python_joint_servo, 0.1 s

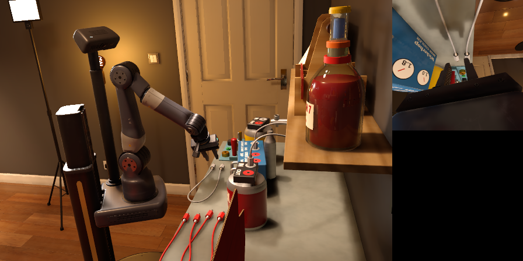R joints 22 7 116 38 54 62, 392 -12 102, 32 41 -85, -93 31 -20, 33. Torso joints 398. Base. Camera 171 -1407 733, 11 94 -34, 99 -14 -8
arm.servo_j([0.379, 0.118, 2.020, 0.661, 0.947, 1.077])
arm.gripper.move(0.033)
torso.move(0.398)
base.move(0.000, 0.000, 0.000)

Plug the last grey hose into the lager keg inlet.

arm.servo_j([0.354, 0.217, 2.033, 0.787, 0.984, 1.095])
